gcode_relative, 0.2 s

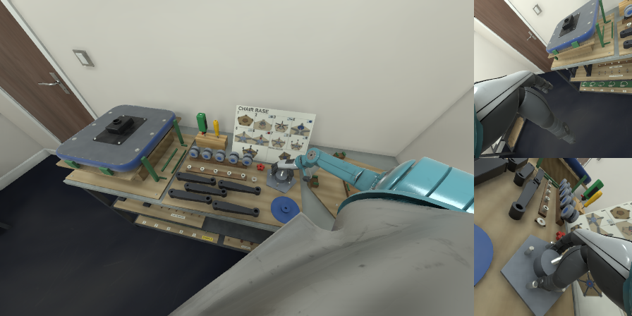R 362 -501 47, 0 0 -100, 92 39 0, 64, tips 15 7 125, 21 86 126, 4 87 125. L 366 422 349, 0 0 -100, -100 0 0, 96, tips 15 12 123, 21 -106 124, 4 -106 125. Base. Head -34 48. Camera 95 -44 719, 55 -37 -74, -56 -83 0

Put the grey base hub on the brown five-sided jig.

T1 G91 G1 X0.0 Y0.0 Z0.0 A0.0 B0.0 C0.0 S53.2
T1 M100 (thumb) 0.0 2.7 -0.5
T1 M100 (index) 0.0 -3.2 0.0
T1 M100 (middle) 0.0 -4.0 0.0
